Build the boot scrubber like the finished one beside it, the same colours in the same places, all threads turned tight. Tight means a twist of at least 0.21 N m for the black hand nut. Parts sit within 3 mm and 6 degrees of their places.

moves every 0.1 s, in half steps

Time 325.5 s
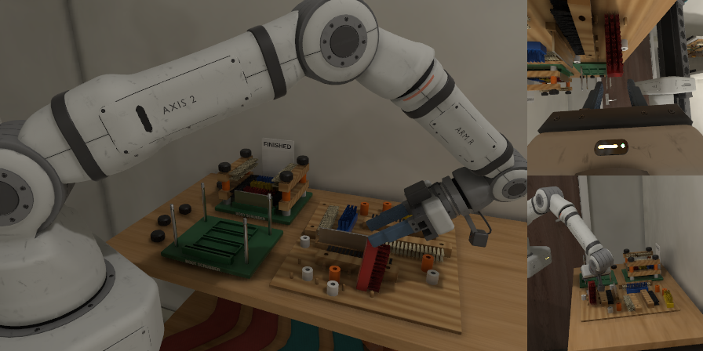C522 R543596402417554515482501402044e518511375

hold
R500502500
R500514500500506500500
R499530497498512499500
R500546496500510500500
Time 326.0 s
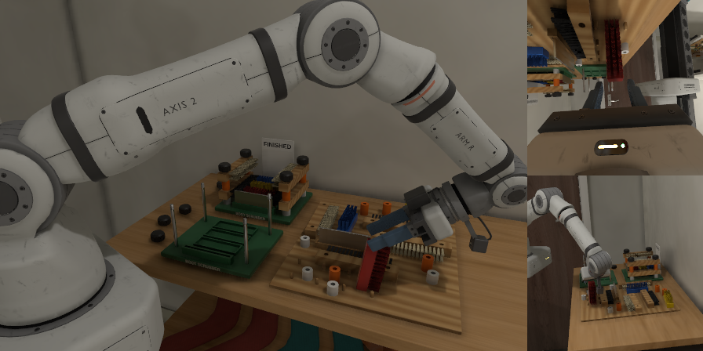C522 R543599401418554519478500402044e518512374

R500556500
R499556502
R500546500
R500532500
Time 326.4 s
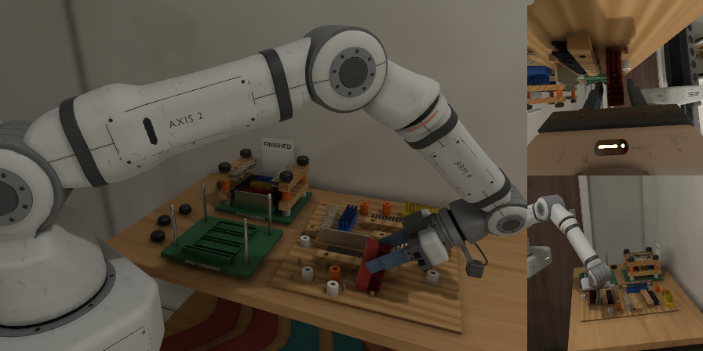C522 R543611401418554520476500403044e521520374

R500522500498500499460
R500512500498498499460
R498504499500498500460
R498500499500500500460
